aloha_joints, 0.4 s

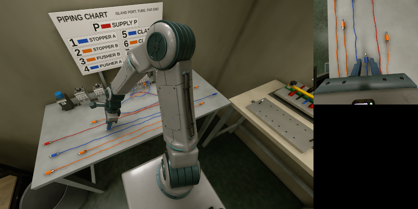R joints 16 25 42 126 14 26 -81, 432 222 53, 0 42 -91, 100 -1 0, 25. Torso joints 480. Base. Head -24 49. Camera -5 118 638, 60 -27 -76, -41 -91 0
[0.286, 0.444, 0.727, 2.195, 0.252, 0.457, -1.416, 0.23, 0.480, 0.000, 0.000, 0.000, -0.421, 0.859]

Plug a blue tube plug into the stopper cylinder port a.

[0.276, 0.459, 0.719, 2.200, 0.247, 0.435, -1.412, 0.23, 0.480, 0.000, 0.000, 0.000, -0.421, 0.859]
